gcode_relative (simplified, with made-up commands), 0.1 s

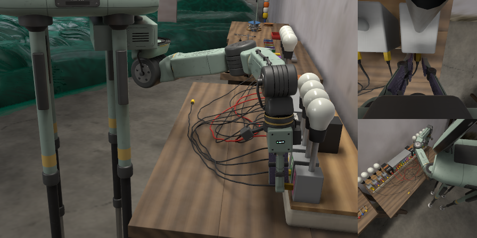R 402 -634 98, 10 -5 -99, -39 -92 0, 21. Base. Camera -55 -1389 588, 25 90 -37, 97 -26 2

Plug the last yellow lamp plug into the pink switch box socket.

G91 G1 X0.2 Y0.0 Z3.5 A0.0 B0.0 C0.0 S29.2
